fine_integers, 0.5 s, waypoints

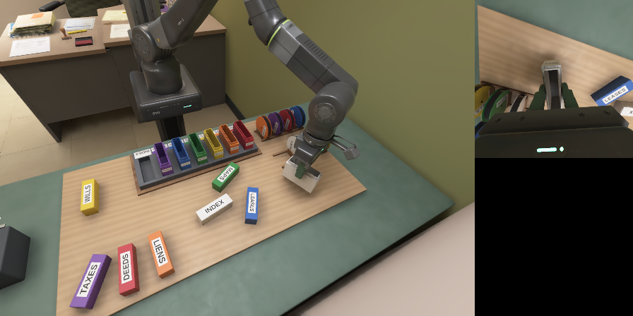R 680 265 93, 1 1 -100, 40 -92 0, 31. Base. Camera 942 -89 575, -59 31 -75, 42 91 4
68017,26488,9258,-30694,-6442,-109,3105,0,0,0

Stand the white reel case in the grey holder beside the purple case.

62862,17149,13970,-30713,-4943,-398,2818,0,8,2
